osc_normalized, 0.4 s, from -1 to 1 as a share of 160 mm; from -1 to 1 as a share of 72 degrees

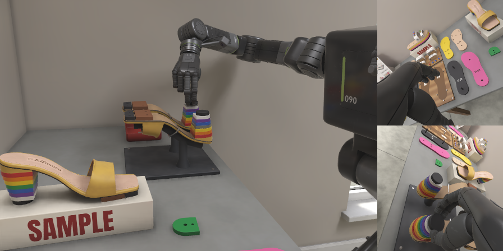R 390 -337 165, 1 1 -100, 45 89 1, 29, tips 14 25 124, 24 69 125, 7 69 125, -10 40 64, -21 39 58. L 324 264 316, 0 0 -100, -100 0 0, 96, tips 15 12 123, 21 -106 124, 4 -106 125, -13 -107 122, -28 -104 102. Base. Camera 708 535 343, -32 -91 -27, -94 33 1

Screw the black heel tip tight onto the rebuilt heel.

[0.002, 0.002, -0.003, 0.003, -0.001, -0.571, 0.71, 0.004, 0.000, 0.003, -0.002, -0.007, -0.002, 0.000, -0.006, -0.003, 0.001, 0.000, -0.026, 0.001, 0.007, -0.011, 0.000, 0.000, 0.000, 0.000, 0.000, 0.000, -1.00, 0.000, 0.000, 0.000, 0.000, 0.000, 0.000, 0.000, 0.000, 0.000, 0.000, 0.000, 0.000, 0.000, 0.000, 0.000, 0.000, 0.000, 0.000]
